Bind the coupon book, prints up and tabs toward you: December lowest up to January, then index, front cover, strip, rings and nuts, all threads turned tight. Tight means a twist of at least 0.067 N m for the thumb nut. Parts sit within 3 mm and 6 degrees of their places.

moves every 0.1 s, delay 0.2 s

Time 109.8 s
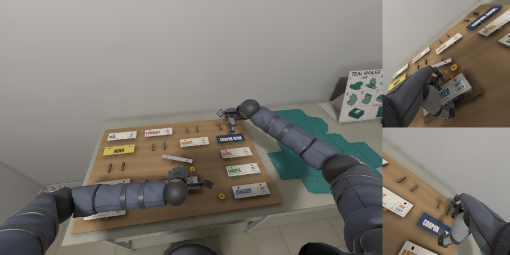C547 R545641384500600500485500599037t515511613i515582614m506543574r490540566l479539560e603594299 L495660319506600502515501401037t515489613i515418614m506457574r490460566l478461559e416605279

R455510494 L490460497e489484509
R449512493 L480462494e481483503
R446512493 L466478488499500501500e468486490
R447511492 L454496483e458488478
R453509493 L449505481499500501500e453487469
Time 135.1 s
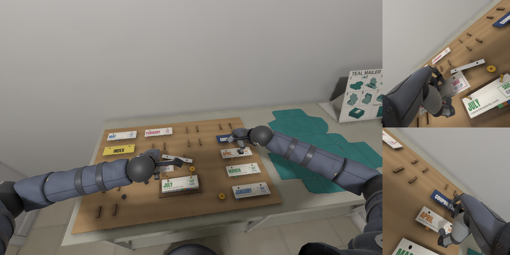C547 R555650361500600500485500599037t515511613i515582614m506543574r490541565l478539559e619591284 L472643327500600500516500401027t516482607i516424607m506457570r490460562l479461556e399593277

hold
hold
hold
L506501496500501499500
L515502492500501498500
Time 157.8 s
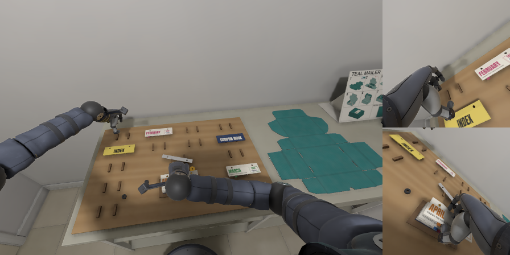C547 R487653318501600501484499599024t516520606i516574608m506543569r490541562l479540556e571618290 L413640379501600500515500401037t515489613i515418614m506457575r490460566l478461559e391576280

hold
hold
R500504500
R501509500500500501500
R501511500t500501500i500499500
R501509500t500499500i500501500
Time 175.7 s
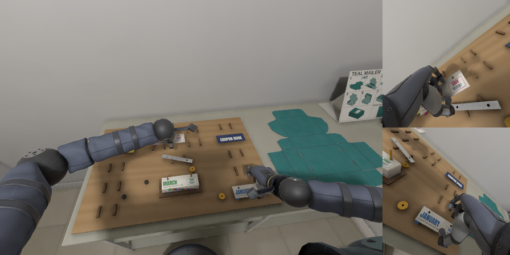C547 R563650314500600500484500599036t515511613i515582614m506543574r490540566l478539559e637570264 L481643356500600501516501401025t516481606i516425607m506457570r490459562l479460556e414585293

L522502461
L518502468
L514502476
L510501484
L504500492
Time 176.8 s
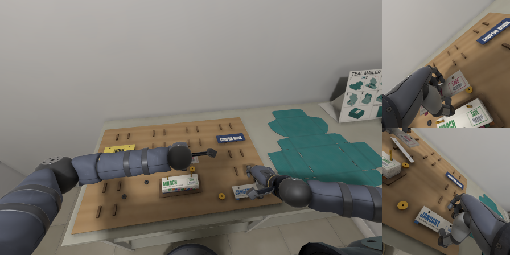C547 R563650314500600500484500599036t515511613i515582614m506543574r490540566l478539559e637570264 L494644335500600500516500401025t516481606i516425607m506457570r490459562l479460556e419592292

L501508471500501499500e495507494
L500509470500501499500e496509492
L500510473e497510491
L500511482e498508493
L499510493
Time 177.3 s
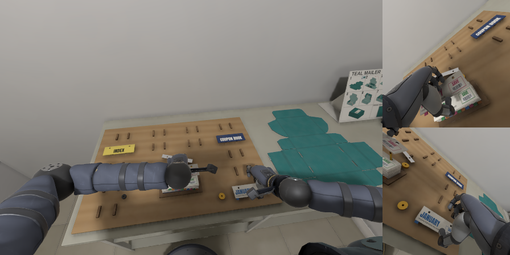C547 R563650314500600500484500599036t515511613i515582614m506543574r490540566l478539559e637570264 L495648321502600500515500401025t516481606i516425607m506457570r490459562l479460556e417596288

L499508499499500500500
L499505501
L500503501
L500502500
L500503500
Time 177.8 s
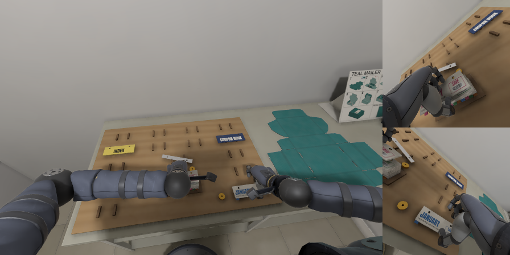C547 R563650314500600500484500599036t515511613i515582614m506543574r490540566l478539559e637570264 L495652319502600499515499401025t516481606i516425607m506457570r490459562l479460556e417598286

L500504500
L500505500
L500504500
hold
hold
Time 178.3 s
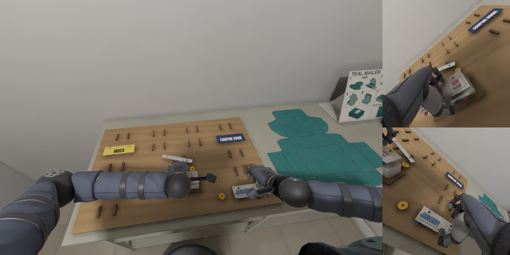C547 R563650314500600500484500599036t515511613i515582614m506543574r490540566l478539559e637570264 L495654319502600499515499401025t516481606i516425607m506457570r490459562l479460556e417598286

hold
L500505500501500499500i500501500
L500508500t499500500i500501500
L499507499500500499500t499502500i500498500
Lt499503501i500497500
Lt499504503i499496502
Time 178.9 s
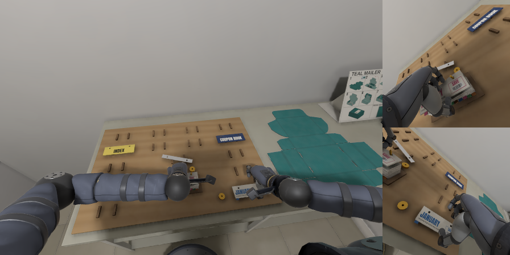C547 R563650314500600500484500599036t515511613i515582614m506543574r490540566l478539559e637570264 L495656319503600500515500401025t516481606i516425608m506457570r490459562l479460556e417599285

Lt500506507i499494507m500500501r500500501l500500501
Lt500505506i499495506m500500503r500500502l500500502
Lt500503503m500500504r500501503l500501502
Lr500500502l500501502
Lr500500502
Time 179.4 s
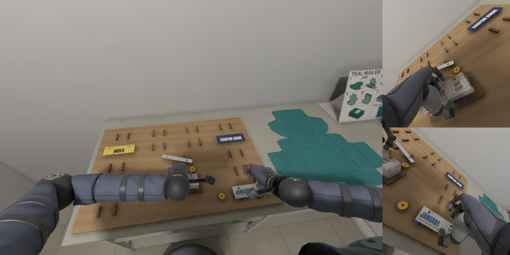C547 R563650314500600500484500599036t515511613i515582614m506543574r490540566l478539559e637570264 L495657319503600500515500401036t515488613i515417614m506457571r490459563l479460557e417600285

Lr500500501
Lt500501500m500500501
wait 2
R500505500 L500492500
R500512500 L500482500
R500519499 L499472501e497487509
R500523499 L494467504
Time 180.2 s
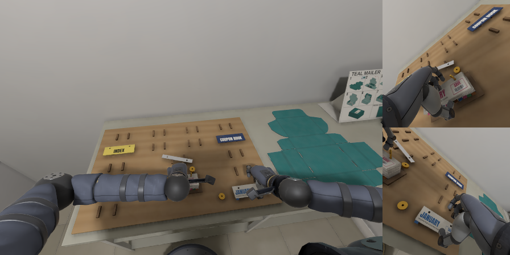C547 R563652314500600500484500599036t515511613i515582614m506543574r490540566l478539559e637572264 L495654319503600500515500401037t515489613i515417614m506457574r490459566l478461559e416599285

R500525500 L479474512
R500523500 L464486520
R499518500 L454496525e462480488
R498513500t501504495i501496494 L452502526500500501500
R499509500t501505494i501495494 L452505527
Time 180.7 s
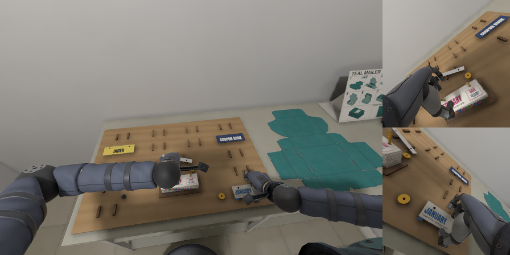C547 R563664314500600500484500599036t515511613i515582614m506543574r490540566l478539559e634579264 L484642325503600500515500401037t515489613i515417614m506457574r490459566l478461559e404589284

R501506500t501505495i501496495 L453506527
R501504500t501504498i501496499 L452505527
R500503499t500504499i500496500 L452505527e478485485
R499502499t500502500i500498500m500500499r500500499l501500499 L452506527500500501500e481485487
Ri500499499m500500497r500500497l501500498 L452506527e485489488
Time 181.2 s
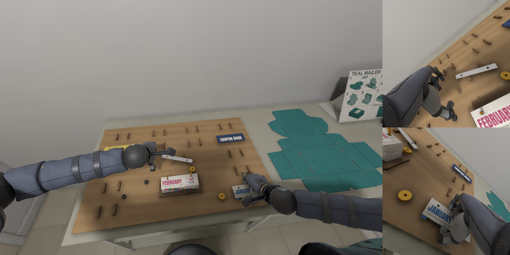C547 R563668314500600500484500599028t516517607i516576608m506543574r490540566l478539559e634581264 L458645339502600500515499401037t515489613i515417614m506457574r490459566l478461559e389582275

Rt500502499i500498499 L452505527e487490489
Rm500500497r500500497l500500498 L452505527e490491492
L453505527e493492495
Ri500498500 L454505526e495494497
Rm500500499l500500499 L459504523501500501500e498495500
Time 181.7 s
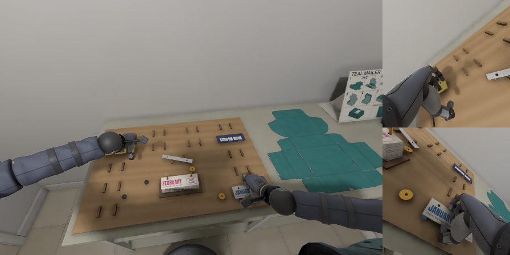C547 R563668314500600500484500599025t516519606i516575607m506543571r491540563l479539557e634581264 L432648353501600499515499401037t515489613i515417614m506457574r490459566l478461559e383576270

L465504519
L474503514
L483502510
L492501505
L497500502
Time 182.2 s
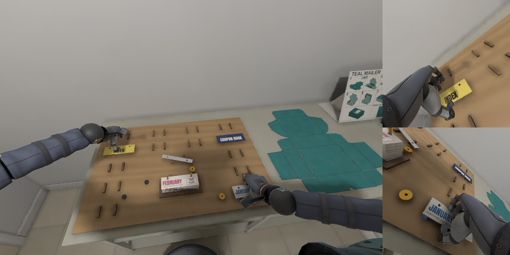C547 R563668314500600500484500599024t516519606i516574608m506543569r491540562l479539556e634581264 L413650363500600500515500401037t515489613i515417614m506457574r490459566l478461559e383575270

hold
hold
R500498500
R500494500
R500489500
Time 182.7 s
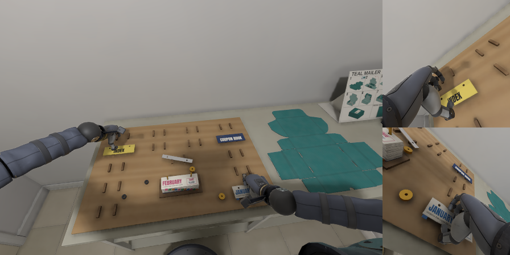C547 R563668314500600500484500599024t516519606i516574608m506543569r491540562l479539556e634581264 L412650364500600500515500401037t515489613i515417614m506457574r490459566l478461559e383575270

R500484500
R500475500
R499467500
R494459500
R486457499
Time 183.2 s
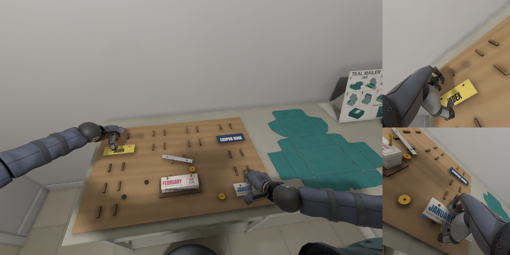C547 R563659314500600500484500599024t516519606i516574608m506543569r491540562l479539556e635577264 L412651364500600500515500401037t515489613i515417614m506457574r490459566l478461559e383575270

R472465497e493510513
R459478495e482535520
R451490495e471552525 L500500500
R448498496e462557527
R448502496
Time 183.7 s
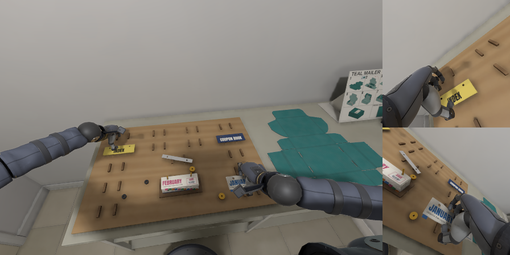C547 R547642312500600500484500599024t516519606i516574608m506543569r491540562l479539556e630584271 L412650364500600500515500401037t515489613i515417614m506457574r490459566l478461559e383575270

R448503495
R449503494t500501500i500498499r499501499
R451503494e447536519
R456502495e453526516
R463501497e460519512
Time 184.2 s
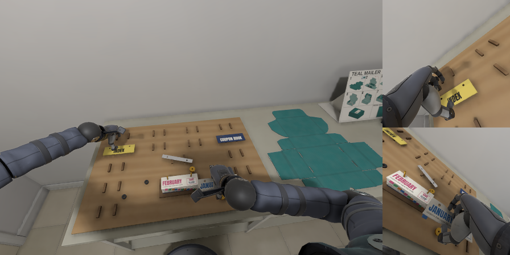C547 R520643309500600500484500599024t516520606i516574607m506543569r490541561l479540556e604609282 L412650364500600500515500401037t515489613i515417614m506457574r490459566l478461559e383575270

R474501498
R483501498
R491500499
R497500499
hold
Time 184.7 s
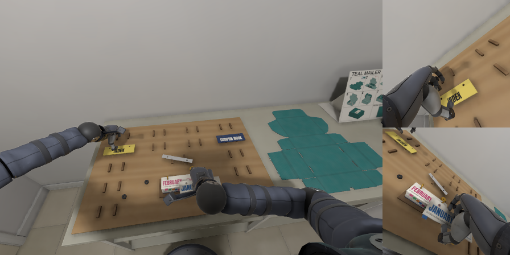C547 R507643307500600500484500599024t516520606i516574607m506543569r490541561l479539556e589616286 L412650363500600500515500401037t515489613i515417614m506457574r490459566l478461559e383575270

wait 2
R495501503
R489503506
R482505509
R477506512499500501500
R472506515
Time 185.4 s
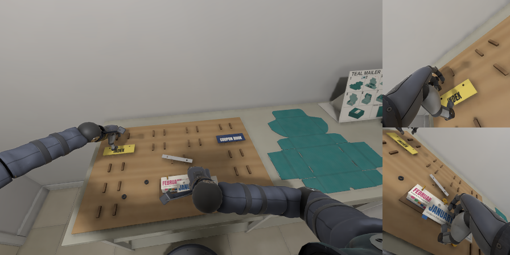C547 R503644309500600500484500599024t516520606i516574607m506543569r490541561l479539556e585617287 L412650364500600500515500401037t515489613i515417614m506457574r490459566l478461559e383575270

R470507516
R473508514500500501500e477500509
R479508512
R488508509500500501500
R495508505
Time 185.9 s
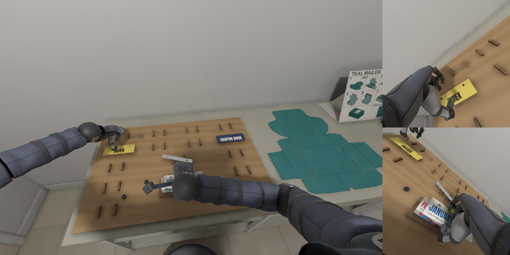C547 R490648315499600499484501599024t516520606i516574607m506543569r490541561l479539556e574618290 L412650363500600500515500401037t515489613i515417614m506457574r490459566l478461559e383575270

R500507502
R501504501
R501503500
R500503500
R500504500
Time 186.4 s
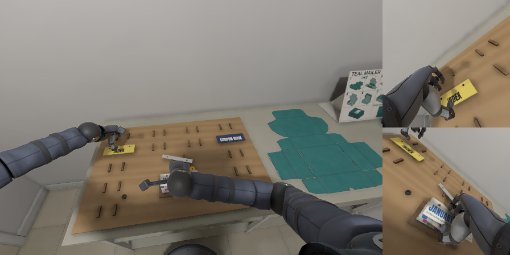C547 R487652318498600498484501599024t516520606i516574607m506543569r490541561l479539556e572618290 L412650363500600500515500401037t515489613i515417614m506457574r490459566l478461559e383575270

R500503500
R500504500
R500504500
hold
hold
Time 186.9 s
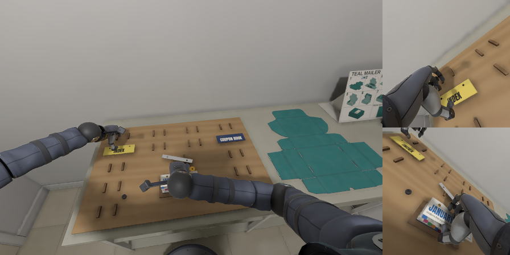C547 R487654318498600498484501599024t516520606i516574607m506543569r490541561l479539556e572619289 L412650363500600500515500401037t515489613i515417614m506457574r490459566l478461559e383575270

R501500500
hold
hold
R500502500500500501500i500499500
R500504500t500499500i500501500
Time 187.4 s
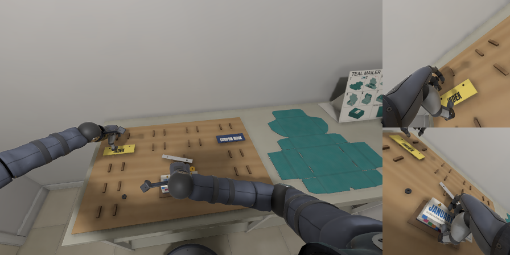C547 R487654318498600499484501599024t516520606i516574607m506543569r490541561l479539556e572619289 L412650363500600500515500401037t515489613i515417614m506457574r490459566l478461559e383575270

R500504500t499498500i500502500
Rt499496502i500504500
Rt499495503i499504502
Rt499492507i499507507m500500502r500500502l500500502
Rt500496504i499505506m500500503r500499503
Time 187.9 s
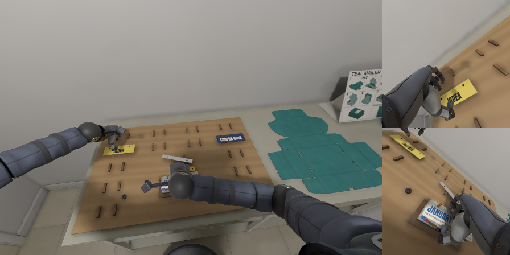C547 R487656318497600499484501599030t515516608i516578608m506543569r490541561l479539556e573619289 L412650363500600500515500401037t515489613i515417614m506457574r490459566l478461559e383575270

Rt500498503m500500504l501499502
Rr500500502l500500502
Rr500500502
Rm500500501l500500501
hold
hold
